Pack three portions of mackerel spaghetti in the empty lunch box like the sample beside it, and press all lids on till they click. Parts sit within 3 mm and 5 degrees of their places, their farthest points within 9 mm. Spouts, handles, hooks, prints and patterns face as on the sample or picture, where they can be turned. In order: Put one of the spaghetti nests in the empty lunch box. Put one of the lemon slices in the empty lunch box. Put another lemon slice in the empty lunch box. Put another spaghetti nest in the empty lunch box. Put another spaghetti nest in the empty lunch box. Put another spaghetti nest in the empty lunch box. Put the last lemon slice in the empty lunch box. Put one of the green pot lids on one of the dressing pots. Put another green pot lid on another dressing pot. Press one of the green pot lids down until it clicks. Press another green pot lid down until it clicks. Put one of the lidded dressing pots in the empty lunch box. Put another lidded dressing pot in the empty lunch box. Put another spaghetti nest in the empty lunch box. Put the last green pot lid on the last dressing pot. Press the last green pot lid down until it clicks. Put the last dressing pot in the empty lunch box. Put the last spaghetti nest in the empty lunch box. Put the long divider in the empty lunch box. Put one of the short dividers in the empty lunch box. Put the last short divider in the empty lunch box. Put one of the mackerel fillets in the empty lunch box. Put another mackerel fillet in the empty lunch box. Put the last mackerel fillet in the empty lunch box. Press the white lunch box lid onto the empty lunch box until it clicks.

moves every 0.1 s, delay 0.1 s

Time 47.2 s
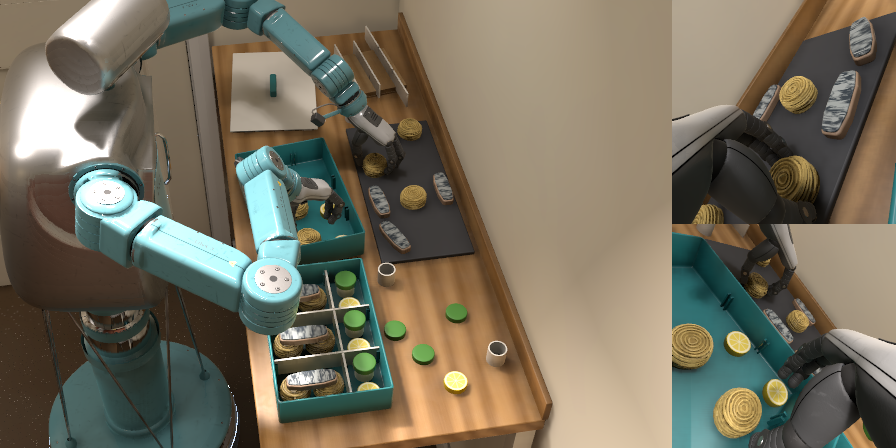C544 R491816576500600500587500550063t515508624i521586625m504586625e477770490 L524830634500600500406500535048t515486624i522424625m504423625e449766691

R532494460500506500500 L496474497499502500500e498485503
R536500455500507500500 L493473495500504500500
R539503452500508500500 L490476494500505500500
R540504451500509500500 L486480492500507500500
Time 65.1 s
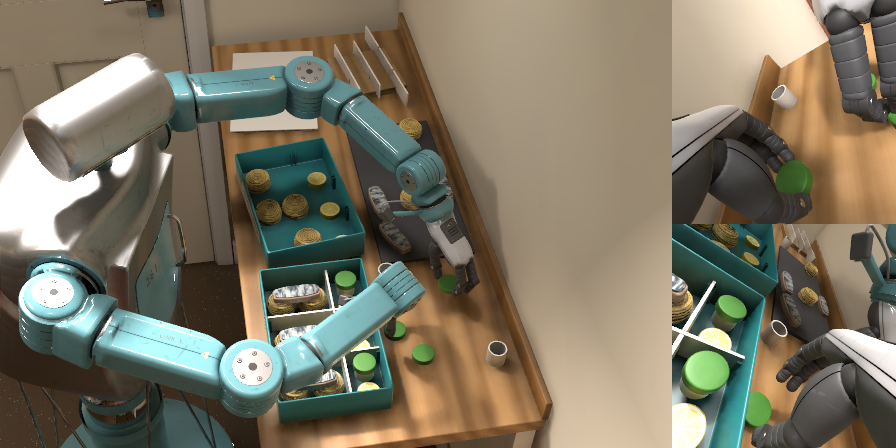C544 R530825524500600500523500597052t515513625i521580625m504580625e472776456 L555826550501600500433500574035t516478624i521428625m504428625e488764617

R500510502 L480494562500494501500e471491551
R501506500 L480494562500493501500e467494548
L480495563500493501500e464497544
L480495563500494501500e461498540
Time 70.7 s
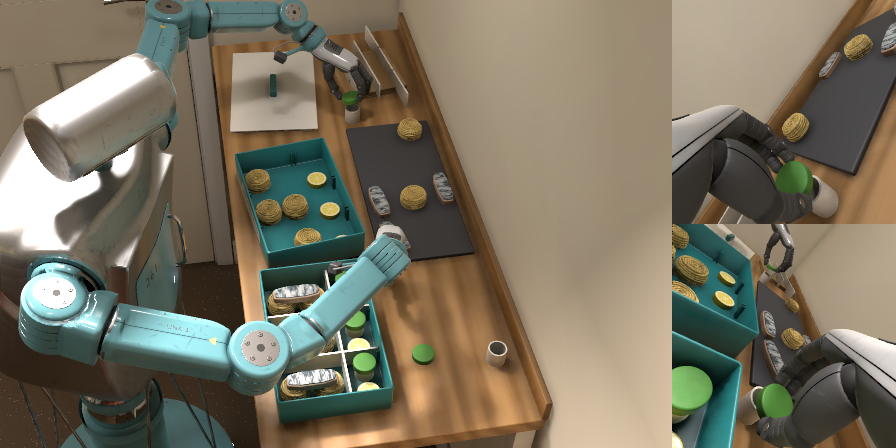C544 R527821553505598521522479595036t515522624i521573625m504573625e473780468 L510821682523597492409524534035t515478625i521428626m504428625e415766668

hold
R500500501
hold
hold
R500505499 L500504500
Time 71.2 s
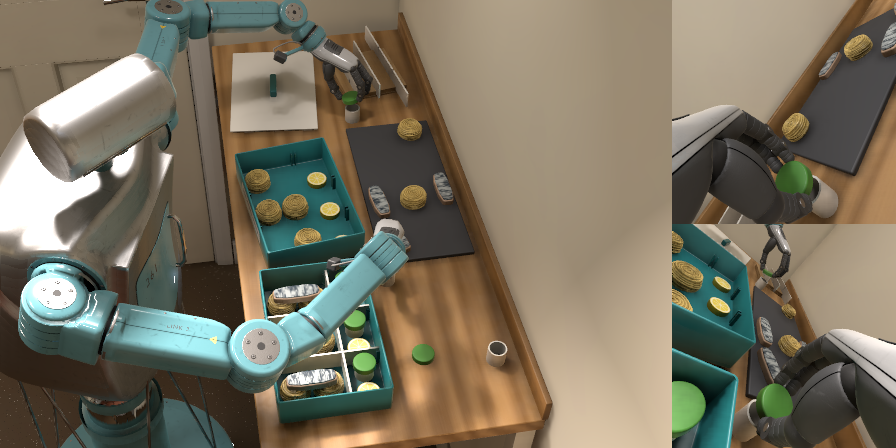C544 R526821556505597523522476595036t515522624i521573625m504573625e472781469 L510821682523597492409524534035t515478625i521428626m504428625e415766668

R500509499 L500508500
R500511499499500499500 L500509500500501501500
R499509500 L500508499
R499507500 L500507499t500493498
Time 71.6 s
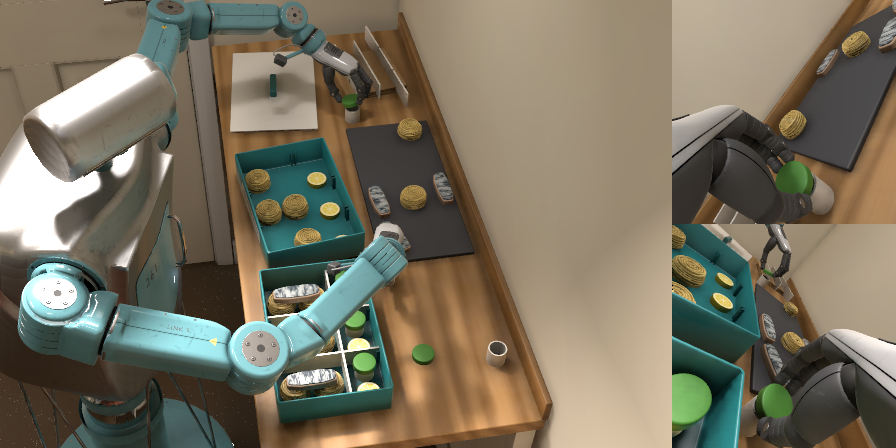C544 R526824555506597523522476595036t515522624i521573625m504573625e472782469 L510824682522597492409524534035t515478625i521428626m504428625e416766668

R500506500 L500506500
R501504501 L502504500
R501501503 L503502499
R501500504498500500500 L503501498500500501500
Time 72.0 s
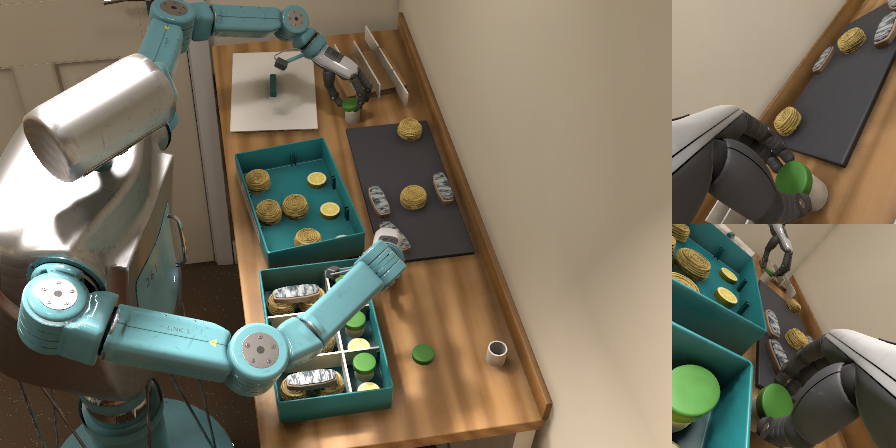C544 R526826556506597523522477595036t515522624i521573625m504573625e472784470 L510826682522597491409524535035t515478624i521428626m504428625e417766668

R500500504496500501500 L504501498501500504500
R500501504492500502500t501503499e505484514 L504501499503500508500
R501502504488500503500e506476521 L504501499505500511500
R502501504487500503500 L504501499505500513500
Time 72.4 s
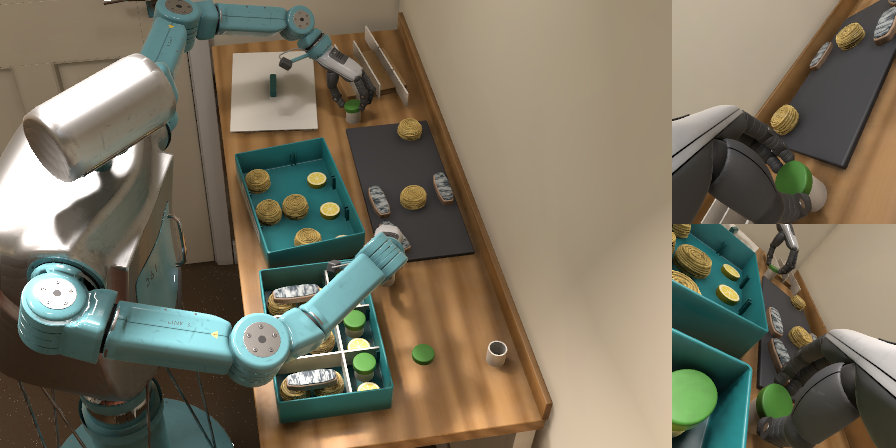C544 R526827557505599516522483596036t515522624i521573625m504573625e473780474 L512827681516598493408517535035t515478624i521428626m504428625e420765668

R501501504487500503500 L503502499505499513500
R501502502t501503500 L502503499503499508500
R500502501497501500500
L500501500
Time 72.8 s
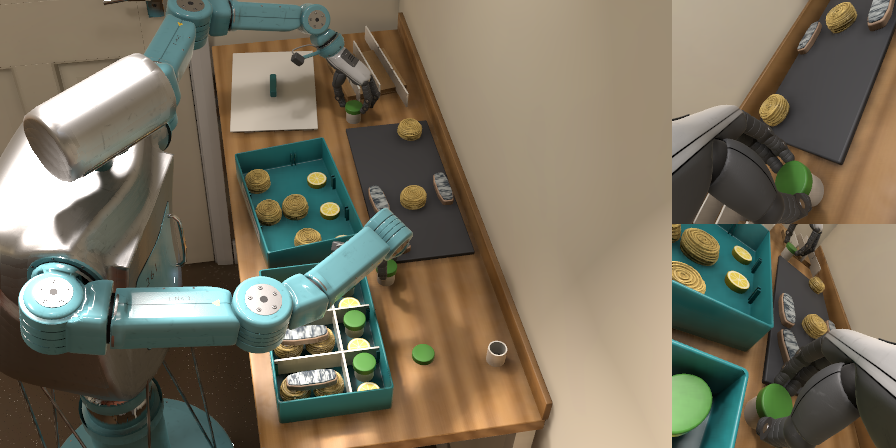C544 R527828558501600500522500598036t515522624i521573625m504573625e473774484 L513828681500600500406500535035t515478624i521428626m504428625e427763667

R500500500500500500500 L500501499500501500500
L500501500
Lt500495499
Rt500503499
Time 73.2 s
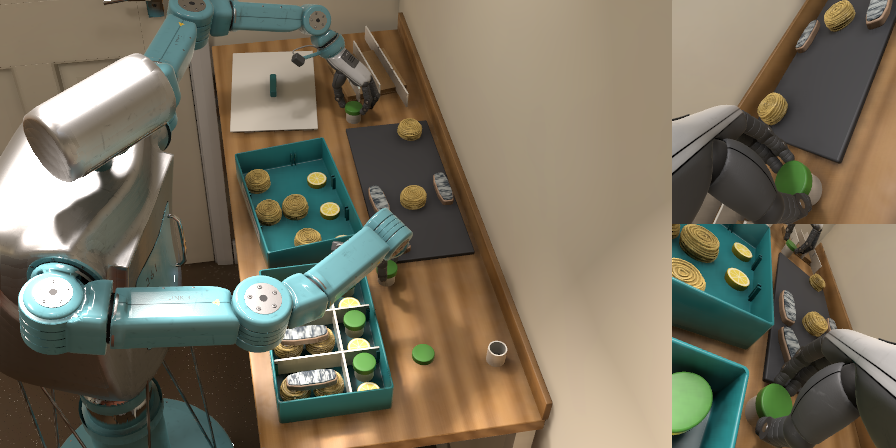C544 R527828558501600499523501597036t516522624i521573625m504573625e473774484 L512828681499600500407500536035t515478624i521428626m504428625e427763667

Rt500502500i500499500 Lt500497500i500502500m500501500
R500501500t500499500i500501500m500501500 L500501500t500499500i500499500m500499500
Lt500501500
R500500500t500498500i500502500m500502500 L500500500t500501500i500498500m500498500
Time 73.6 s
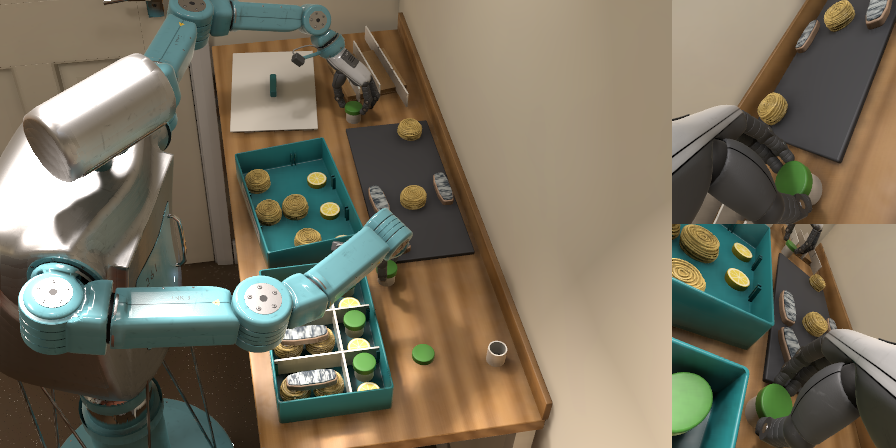C544 R527828558501600499523500597037t516521624i521573625m504573625e473774484 L512828681500600500407500536036t515479624i521428626m504428625e427763667

R500499500t500497500i500502500m500503500 Lt500502500i500498500m500498500
Rt500496500i500504500m500504500 L500499500t500503500i500496500m500496500
R500496500t500494500i500505500m500505500 L500495500t500506500i500493500m500494500
R500491500 L500491500
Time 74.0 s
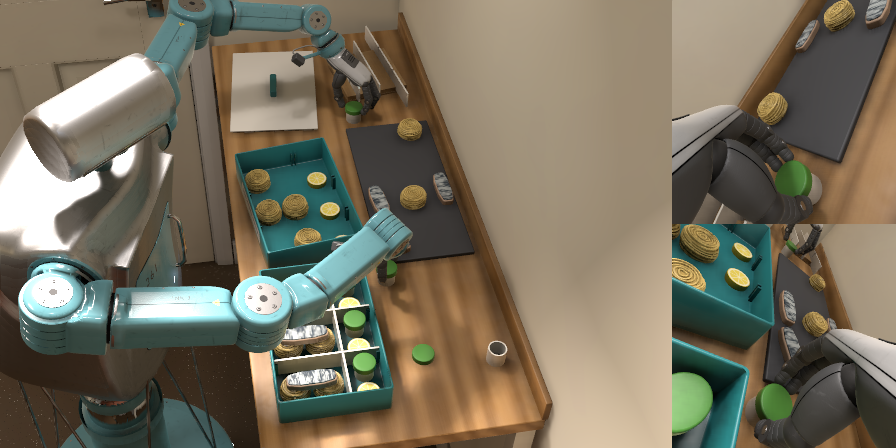C544 R527828558501600499523500597043t516519624i521576625m504576625e473774484 L512828681499600500407500536041t515481624i521425626m504425625e427763667

R500489501500500499500 L501490499i500497500
R500492504499500498500 L503491499
R501496509498500494500 L508495498
R503498515497500489500 L515498495
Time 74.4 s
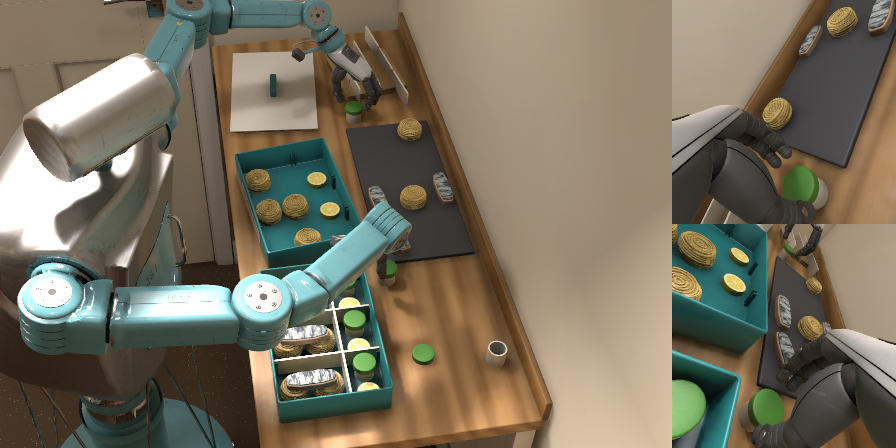C544 R527824558502600499523501597051t515514624i521580625m504580625e474772483 L513824680499600500407500536051t515486624i521420626m504420625e427763667

R503500517497500488500 L516501494
R502503514498500490500 L513502496
R501503509499500493500 L508502498
hold
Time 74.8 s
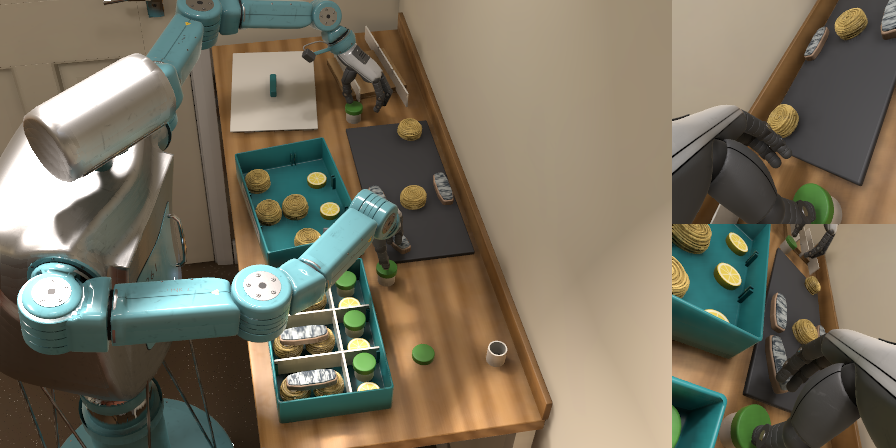C544 R528824564518598495523501597051t515514624i521580625m504580625e474770486 L519824679499600500407500536051t515486624i521420626m504420625e432762666

hold
hold
R500500500
R500503500
R500505500
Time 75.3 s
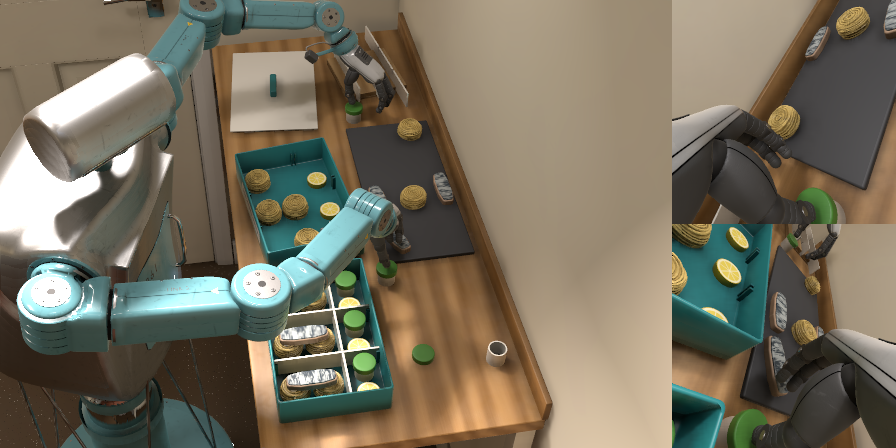C544 R529824565520598495523501597051t515514624i521580625m504580625e473770487 L520824678499600500407500536051t515486624i521420626m504420625e433762666

R500506500
R500507500
R500509500
R501510499 L501501500
